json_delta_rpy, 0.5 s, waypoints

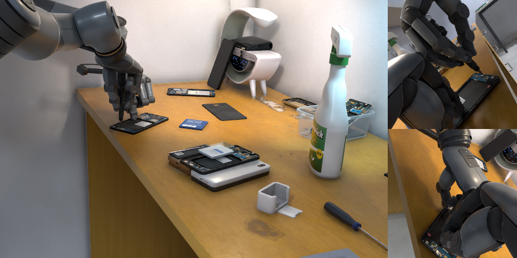R 491 -80 61, 0 1 -100, 84 54 0, 0, tips 20 40 122, 24 52 123, 6 56 124, -14 43 56. L 547 -53 16, 0 -47 -88, 1 88 -47, 0, tips 23 -44 81, 23 -40 120, 6 -44 75, -13 -40 67. Base. Camera 20 -1060 377, 54 78 -32, 83 -56 4

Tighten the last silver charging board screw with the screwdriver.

{"right": {"position": {"x": 4.0, "y": -8.3, "z": -4.3}, "rotation": {"roll": 0.0, "pitch": -0.2, "yaw": -54.1}, "thumb": {"thumb_x": -1.1, "thumb_y": 21.6, "thumb_z": -9.9}, "index": {"index_x": -1.0, "index_y": -8.8, "index_z": -4.0}, "middle": {"middle_x": 0.0, "middle_y": -16.1, "middle_z": -8.2}, "ring": {"ring_x": 0.2, "ring_y": -0.9, "ring_z": -0.1}}, "left": {"position": {"x": -0.5, "y": 1.0, "z": -6.1}, "rotation": {"roll": 1.0, "pitch": -0.4, "yaw": -0.5}, "thumb": {"thumb_x": 1.0, "thumb_y": 0.9, "thumb_z": 0.0}, "index": {"index_x": 0.0, "index_y": 2.5, "index_z": -1.3}, "middle": {"middle_x": 0.0, "middle_y": 0.1, "middle_z": 0.5}, "ring": {"ring_x": 0.0, "ring_y": 0.0, "ring_z": -0.1}}, "base": {"forward": 0.1, "left": 0.0, "turn_left": 0.0}}
